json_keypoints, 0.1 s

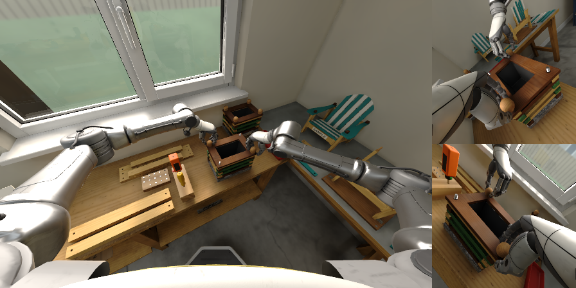R 614 -202 186, 1 0 -100, 76 65 1, 39, tips 14 23 134, 25 78 135, 7 78 136, -11 79 132. L 671 38 188, 0 -1 -100, -22 98 -1, 23, tips 15 -32 134, 24 -76 137, 4 -66 134, -12 -65 132. Base. Head 0 49. Camera 137 0 786, 66 0 -75, 0 -100 0
{"right": {"points": [613.1, -202.1, 306.3, 591.4, -221.4, 186.2, 636.6, -182.8, 186.5], "thumb": [14.0, 22.8, 134.1], "index": [25.0, 78.3, 135.3], "middle": [6.6, 78.4, 135.7], "ring": [-11.1, 79.1, 131.7]}, "left": {"points": [671.0, 38.7, 308.4, 666.7, 58.7, 188.2, 676.2, 16.8, 188.6], "thumb": [15.5, -31.7, 133.9], "index": [24.4, -75.6, 136.7], "middle": [4.5, -66.1, 134.3], "ring": [-11.6, -64.9, 131.7]}, "base": [0.0, 0.0, 0.000], "head": [-0.001, 0.848]}

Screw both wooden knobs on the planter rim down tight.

{"right": {"points": [612.7, -202.3, 306.6, 591.1, -221.5, 186.4, 636.2, -183.0, 186.8], "thumb": [14.6, 22.8, 134.2], "index": [25.1, 78.4, 135.3], "middle": [6.7, 78.4, 135.7], "ring": [-11.0, 78.4, 131.6]}, "left": {"points": [668.2, 36.9, 309.1, 663.3, 57.6, 189.0, 673.0, 14.5, 189.3], "thumb": [15.5, -30.7, 133.4], "index": [23.9, -76.6, 136.8], "middle": [5.0, -68.1, 134.2], "ring": [-11.6, -67.9, 131.7]}, "base": [0.2, 0.0, 0.000], "head": [-0.004, 0.848]}
